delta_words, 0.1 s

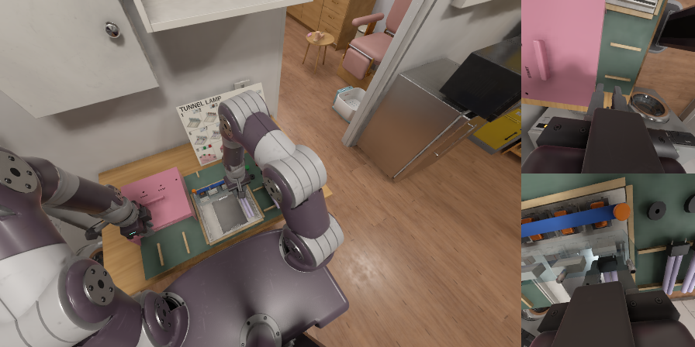R -92 760 397, 0 100 -1, 89 0 45, 31. L -374 651 198, 0 100 0, 44 0 -90, 18. Base. Camera 830, 0 84 54, 100 0 0

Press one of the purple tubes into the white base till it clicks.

R left 3 away 6 tipaway 0 close 31 L right 0 B500500500
